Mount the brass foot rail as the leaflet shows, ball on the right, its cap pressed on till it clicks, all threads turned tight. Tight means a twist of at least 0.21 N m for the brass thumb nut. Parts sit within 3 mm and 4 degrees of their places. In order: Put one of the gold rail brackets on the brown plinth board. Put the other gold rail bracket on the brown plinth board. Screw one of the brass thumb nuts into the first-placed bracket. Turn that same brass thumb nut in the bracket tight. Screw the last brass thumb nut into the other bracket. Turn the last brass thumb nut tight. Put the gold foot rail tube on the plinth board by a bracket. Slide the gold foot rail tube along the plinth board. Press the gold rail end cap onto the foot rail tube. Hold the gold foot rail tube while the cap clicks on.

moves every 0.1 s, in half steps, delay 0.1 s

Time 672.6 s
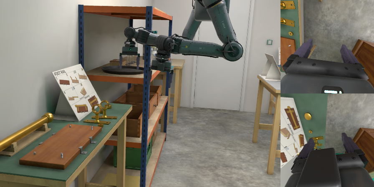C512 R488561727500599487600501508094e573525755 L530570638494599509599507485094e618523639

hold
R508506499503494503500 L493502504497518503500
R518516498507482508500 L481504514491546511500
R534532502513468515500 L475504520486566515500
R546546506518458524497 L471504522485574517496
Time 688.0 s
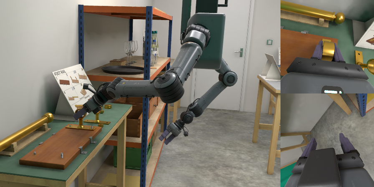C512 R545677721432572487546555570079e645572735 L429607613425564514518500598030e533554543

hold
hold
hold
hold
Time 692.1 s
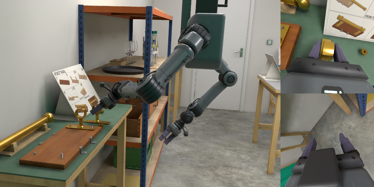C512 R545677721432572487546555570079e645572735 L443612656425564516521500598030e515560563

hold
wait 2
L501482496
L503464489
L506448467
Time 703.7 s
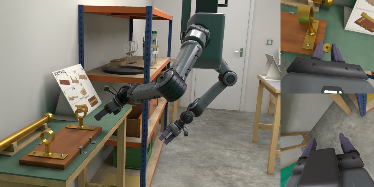C512 R545677721432572487546555570079e645572735 L451610624425564514519500598029e534552541

L476502432
L480508450
L486508469
L491506484
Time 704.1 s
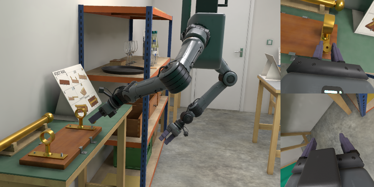C512 R545677721432572487546555570079e645572735 L447611611425565514519500598029e537542534

L496502495
hold
hold
L501504502
L501510502
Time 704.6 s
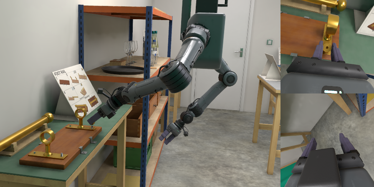C512 R545677721432572487546555570079e645572735 L446611610425565514519500598029e537542534

L502512499
L499512498
L499514498
L500514500
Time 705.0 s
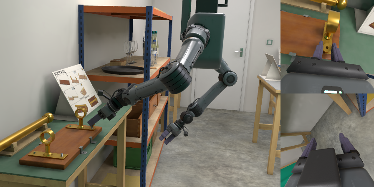C512 R545677721432572487546555570079e645572735 L446614610425565514519500598029e537544535

L501508502
hold
hold
L504506501505500515510
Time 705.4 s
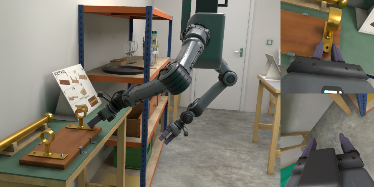C512 R545677721432572487546555570079e645572735 L446615610425564514519500598029e537544535

L509506501508500531509
L513506508508500537500
L511506515507500536500
L474506523507500536500
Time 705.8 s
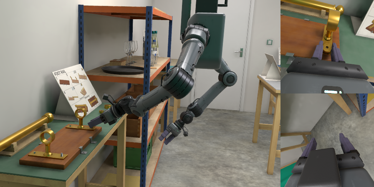C512 R545677720432572487546555570079e645572735 L447615611412545517519500598037e542552538

L429500520507500536500
L436498503505502522500
L477498486504502507500
L537500471
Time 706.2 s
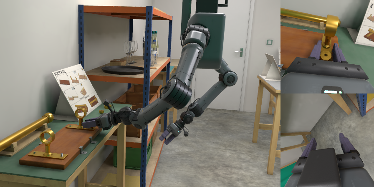C512 R545677721432572487546555570079e645572735 L437615611405526518519500598038e540560544

L581502472
L568502491
L523502520
L458500534e474520525
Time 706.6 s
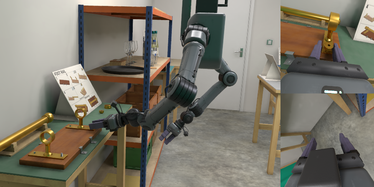C512 R545677720432572487546555570079e645572735 L449615608405526518519500598038e545557541

L416498527
L432498503
L479498486
L541502470
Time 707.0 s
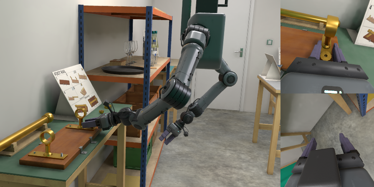C512 R545677721432572487546555570079e645572735 L437615612405525518519500598038e540559544

L583502472
L567502492
L524500522
L460500532
